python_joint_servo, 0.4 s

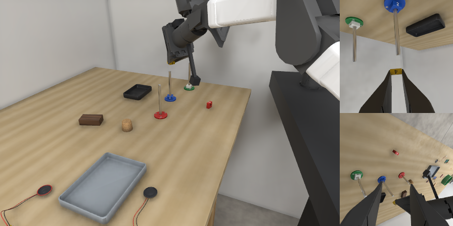R joints -20 12 94 75 52 -24, 360 -314 190, 21 58 -79, -13 81 57, 50. L joints 49 61 41 17 88 0, 514 -226 141, 55 -68 -48, 77 64 -2, 19. Camera 353 502 366, 20 -85 -49, -98 -22 -2
right.servo_j([-0.356, 0.212, 1.636, 1.302, 0.904, -0.420])
right.gripper.move(0.050)
left.servo_j([0.851, 1.061, 0.716, 0.298, 1.539, 0.004])
left.gripper.move(0.019)

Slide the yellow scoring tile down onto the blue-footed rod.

left.servo_j([0.848, 1.079, 0.716, 0.297, 1.559, 0.007])
left.gripper.move(0.009)
